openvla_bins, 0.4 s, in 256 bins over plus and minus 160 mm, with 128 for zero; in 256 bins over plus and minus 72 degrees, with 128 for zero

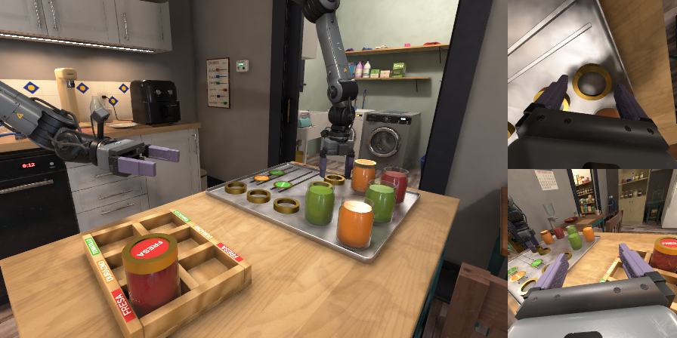R -198 -16 567, 98 16 -14, -18 29 -94, 94. L 294 16 944, -1 96 30, 99 -3 14, 86. Base. Camera 330, 1 -95 -30

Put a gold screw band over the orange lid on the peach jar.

128 128 128 128 128 128 255 128 139 131 128 128 128 164 128 128 128
